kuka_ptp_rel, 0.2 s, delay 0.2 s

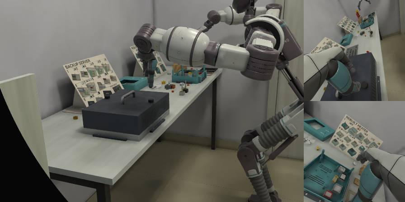R joints 61 105 -23 127 82 -56 38, 581 -464 1014, 0 0 -100, 100 0 0, 119, tips 21 -28 143, 30 144 145, 6 145 145. L joints 144 100 -99 100 123 -81 -58, 524 598 995, 2 -5 -100, -50 87 -5, 19, tips 21 -31 153, 23 -85 155, 8 -55 93. Torso joints 336. Base. Camera -35 1877 1325, 38 -88 -29, -92 -39 -4

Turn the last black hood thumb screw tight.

R: PTP_REL {A1 -0.01, A2 0.02, A3 -0.18, A4 -0.02, A5 -0.05, A6 0.14, A7 -0.01}
L: PTP_REL {A1 1.38, A2 2.05, A3 -0.55, A4 3.23, A5 -4.81, A6 3.62, A7 8.64}
SET_torso({t1 0.8})
